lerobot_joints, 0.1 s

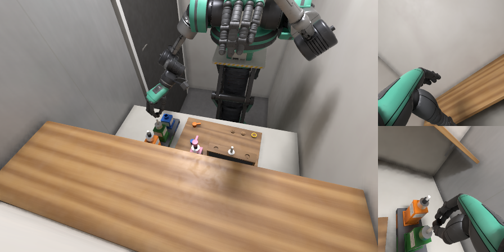R joints 16 36 -15 123 -1 -98 58, 478 -305 222, 16 -10 -98, 76 -62 18, 10, tips 15 33 124, 23 60 126, 6 58 126, -10 42 57, -22 41 52. L joints 96 8 -48 83 25 -96 46, 582 2 624, 50 0 -87, -87 0 -50, 96, tips 15 12 123, 21 -106 124, 4 -106 125, -13 -107 122, -28 -104 102. Torso joints 354. Base. Camera 980 46 855, -57 -23 -78, -28 96 -8
{"right_j1.pos": 15.7, "right_j2.pos": 35.7, "right_j3.pos": -15.3, "right_j4.pos": 123.0, "right_j5.pos": -0.7, "right_j6.pos": -98.2, "right_j7.pos": 58.4, "right_grip.pos": 11, "right_thumb_x.pos": 14.9, "right_thumb_y.pos": 33.4, "right_thumb_z.pos": 124.2, "right_index_x.pos": 23.4, "right_index_y.pos": 60.2, "right_index_z.pos": 125.7, "right_middle_x.pos": 6.2, "right_middle_y.pos": 57.6, "right_middle_z.pos": 125.6, "right_ring_x.pos": -10.4, "right_ring_y.pos": 41.6, "right_ring_z.pos": 57.3, "right_little_x.pos": -21.8, "right_little_y.pos": 41.0, "right_little_z.pos": 52.3, "left_j1.pos": 96.0, "left_j2.pos": 8.4, "left_j3.pos": -47.8, "left_j4.pos": 83.3, "left_j5.pos": 25.5, "left_j6.pos": -96.5, "left_j7.pos": 45.7, "left_grip.pos": 100, "left_thumb_x.pos": 15.1, "left_thumb_y.pos": 12.0, "left_thumb_z.pos": 123.1, "left_index_x.pos": 21.1, "left_index_y.pos": -105.6, "left_index_z.pos": 124.2, "left_middle_x.pos": 4.0, "left_middle_y.pos": -106.2, "left_middle_z.pos": 125.3, "left_ring_x.pos": -12.5, "left_ring_y.pos": -106.9, "left_ring_z.pos": 121.5, "left_little_x.pos": -28.1, "left_little_y.pos": -104.4, "left_little_z.pos": 102.2, "t1.pos": 353.9, "forward.pos": 0.0, "left.pos": 0.0, "turn_left.pos": 0.0}

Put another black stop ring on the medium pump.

{"right_j1.pos": 14.2, "right_j2.pos": 36.1, "right_j3.pos": -14.6, "right_j4.pos": 121.7, "right_j5.pos": -1.7, "right_j6.pos": -96.9, "right_j7.pos": 59.3, "right_grip.pos": 0, "right_thumb_x.pos": 15.8, "right_thumb_y.pos": 40.5, "right_thumb_z.pos": 122.4, "right_index_x.pos": 22.7, "right_index_y.pos": 56.3, "right_index_z.pos": 124.6, "right_middle_x.pos": 6.0, "right_middle_y.pos": 54.4, "right_middle_z.pos": 124.3, "right_ring_x.pos": -10.6, "right_ring_y.pos": 41.7, "right_ring_z.pos": 57.1, "right_little_x.pos": -21.4, "right_little_y.pos": 41.0, "right_little_z.pos": 52.2, "left_j1.pos": 96.0, "left_j2.pos": 8.5, "left_j3.pos": -47.7, "left_j4.pos": 83.3, "left_j5.pos": 25.5, "left_j6.pos": -96.5, "left_j7.pos": 45.7, "left_grip.pos": 100, "left_thumb_x.pos": 15.0, "left_thumb_y.pos": 12.0, "left_thumb_z.pos": 123.1, "left_index_x.pos": 21.1, "left_index_y.pos": -105.6, "left_index_z.pos": 124.2, "left_middle_x.pos": 4.0, "left_middle_y.pos": -106.2, "left_middle_z.pos": 125.3, "left_ring_x.pos": -12.6, "left_ring_y.pos": -106.9, "left_ring_z.pos": 121.5, "left_little_x.pos": -28.2, "left_little_y.pos": -104.4, "left_little_z.pos": 102.2, "t1.pos": 353.9, "forward.pos": 0.0, "left.pos": 0.0, "turn_left.pos": 0.0}
